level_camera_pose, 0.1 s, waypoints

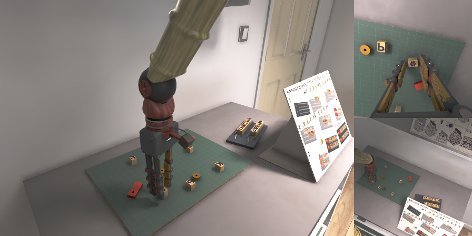R -43 397 451, 0 100 0, -58 0 -81, 34. Base. Camera 445, 0 40 91, 100 1 0
R489599363500600500442500419034 B500500500

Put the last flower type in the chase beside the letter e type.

R489601363500600500442500419034 B501500500
